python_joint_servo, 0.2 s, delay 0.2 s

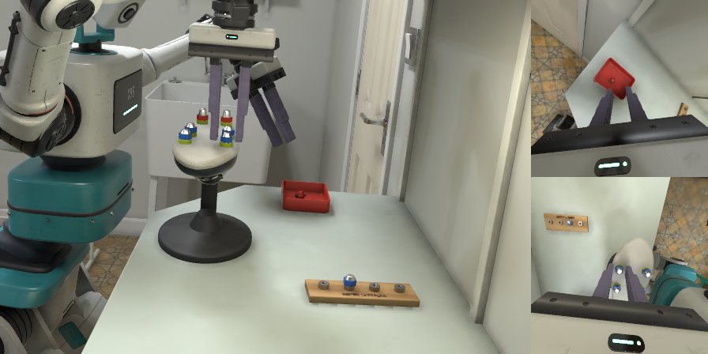R joints 153 42 -119 105 -44 97 141, 357 -206 222, 0 0 -100, -100 -4 0, 28. L joints 118 52 -90 128 90 -84 -52, 441 158 140, 50 -11 -86, 65 -61 45, 30. Torso joints 296. Base. Camera 461 -1227 450, -3 96 -28, 100 6 8
right.servo_j([2.663, 0.736, -2.076, 1.829, -0.769, 1.689, 2.469])
right.gripper.move(0.028)
left.servo_j([2.060, 0.903, -1.565, 2.233, 1.566, -1.463, -0.899])
left.gripper.move(0.030)
torso.move(0.296)
base.move(0.000, 0.000, 0.000)

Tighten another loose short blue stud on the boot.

right.servo_j([2.518, 0.781, -1.884, 1.828, -0.842, 1.776, 1.749])
